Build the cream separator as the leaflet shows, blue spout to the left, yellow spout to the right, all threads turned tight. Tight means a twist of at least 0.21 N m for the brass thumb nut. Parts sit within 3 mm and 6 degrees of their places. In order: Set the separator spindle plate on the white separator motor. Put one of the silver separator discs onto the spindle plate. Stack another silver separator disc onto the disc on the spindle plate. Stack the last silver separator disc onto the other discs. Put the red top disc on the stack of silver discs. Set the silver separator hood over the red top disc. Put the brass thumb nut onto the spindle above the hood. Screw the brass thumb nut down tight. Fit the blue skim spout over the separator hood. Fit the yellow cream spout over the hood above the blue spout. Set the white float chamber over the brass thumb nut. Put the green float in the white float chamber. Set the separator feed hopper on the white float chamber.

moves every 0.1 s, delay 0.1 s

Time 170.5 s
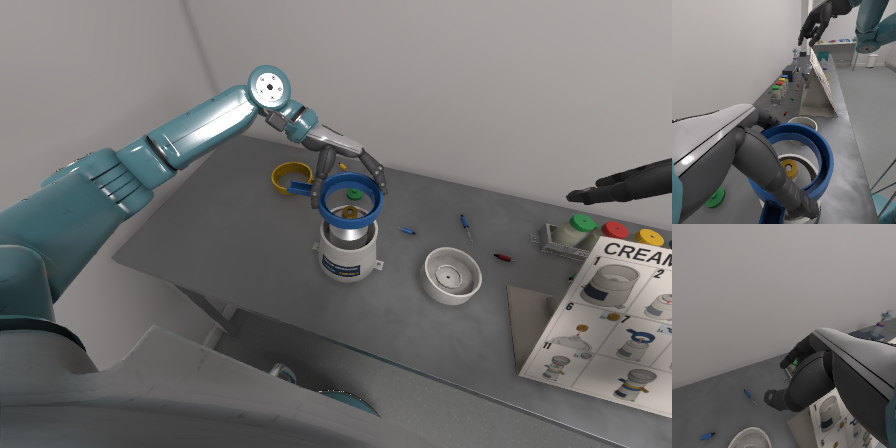C553 R585566316473579555590500545025t515519624i515575626m507544574e621571241 L506595338516581443404501473096t515519619i521389621m504389623e419570317 E520553

hold
hold
L499509502499499500500
L498518503498499499500
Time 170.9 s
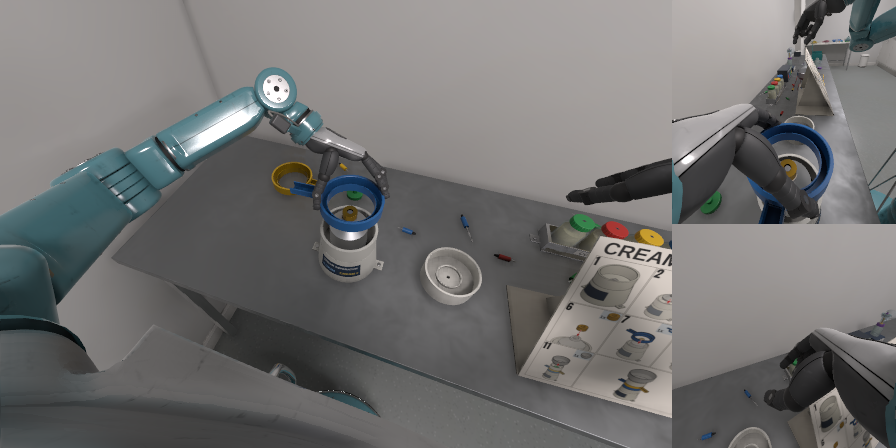C553 R585566316473579555590500545025t515519624i515575626m507544574e621571241 L507596338515581443403501475096t515519619i521389621m504389623e420570318 E520553

L499524502498499499500
L500526501
L500526500
L500523500
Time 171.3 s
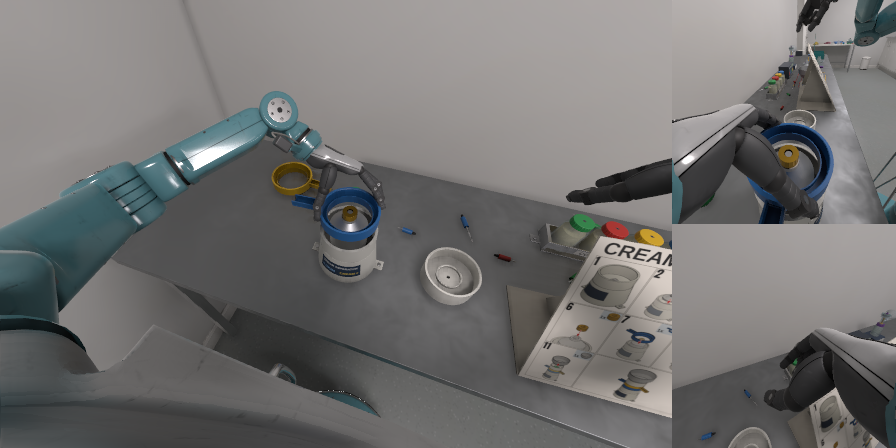C553 R585566316473579555590500545025t515519624i515575626m507544574e621571241 L506607339517579441403501474096t515519619i521389621m504389623e421574316 E520553

L500517500
L500512500
L500508500
L500506500
